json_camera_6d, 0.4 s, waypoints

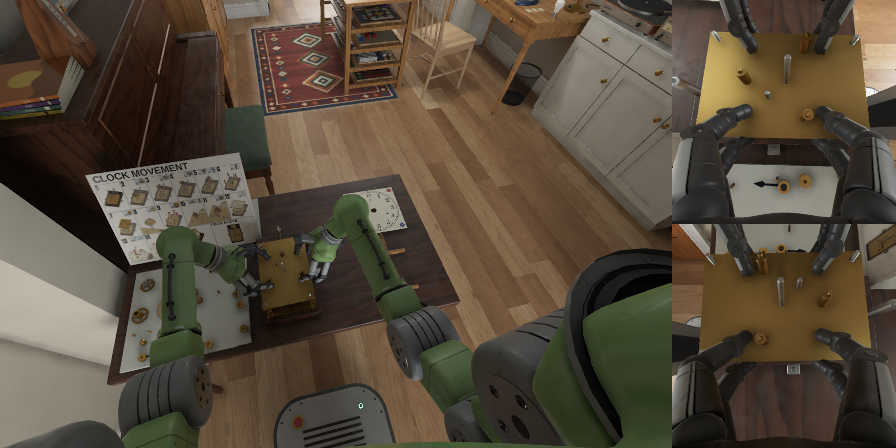R -88 117 832, -49 58 65, -23 -81 54, 69, tips 18 -43 146, 18 42 146, -18 43 147, -18 -43 147. L -204 139 818, 53 36 76, 23 81 -54, 70, tips 18 43 147, 18 -43 146, -18 -43 147, -18 43 147. Base. Camera 858, 0 -57 -82
{"right": {"position": [-0.088, 0.117, 0.832], "rotation": [-0.841, -0.118, -0.528, -0.228, -0.808, 0.544], "gripper": 0.069, "thumb": [0.018, -0.043, 0.146], "index": [0.018, 0.042, 0.146], "middle": [-0.018, 0.043, 0.147], "ring": [-0.018, -0.043, 0.147]}, "left": {"position": [-0.204, 0.139, 0.818], "rotation": [0.814, -0.463, -0.349, 0.226, 0.808, -0.544], "gripper": 0.070, "thumb": [0.018, 0.043, 0.147], "index": [0.018, -0.043, 0.146], "middle": [-0.018, -0.043, 0.147], "ring": [-0.018, 0.043, 0.147]}, "base": [0.000, 0.000, 0.000]}

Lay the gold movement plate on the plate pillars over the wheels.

{"right": {"position": [-0.098, 0.117, 0.830], "rotation": [-0.827, -0.114, -0.550, -0.243, -0.810, 0.534], "gripper": 0.069, "thumb": [0.019, -0.043, 0.146], "index": [0.018, 0.042, 0.147], "middle": [-0.018, 0.042, 0.147], "ring": [-0.018, -0.046, 0.147]}, "left": {"position": [-0.194, 0.139, 0.822], "rotation": [0.816, -0.458, -0.352, 0.223, 0.811, -0.540], "gripper": 0.069, "thumb": [0.017, 0.040, 0.147], "index": [0.018, -0.045, 0.147], "middle": [-0.018, -0.041, 0.147], "ring": [-0.018, 0.041, 0.147]}, "base": [0.000, 0.000, 0.000]}
